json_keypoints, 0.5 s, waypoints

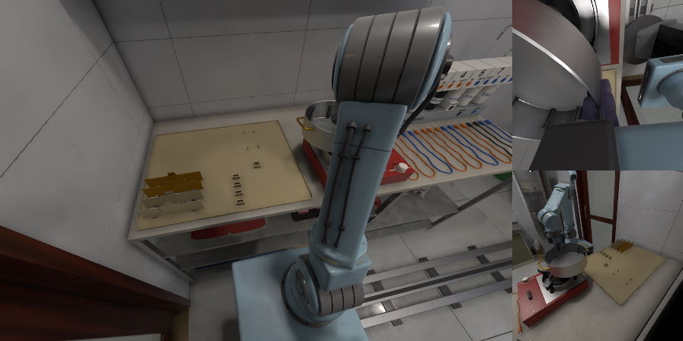R 411 -249 232, -3 1 -100, -100 -7 3, 5. Base. Head -12 51. Camera 16 169 648, 62 -13 -77, -21 -98 0
{"arm": {"points": [413.8, -250.1, 352.3, 423.0, -248.6, 232.0, 398.4, -250.3, 232.6]}, "base": [0.0, 0.0, 0.000], "head": [-0.208, 0.882]}

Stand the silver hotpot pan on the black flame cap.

{"arm": {"points": [383.8, -314.9, 342.8, 394.1, -315.2, 222.8, 373.3, -315.2, 222.8]}, "base": [0.0, -0.8, 0.000]}
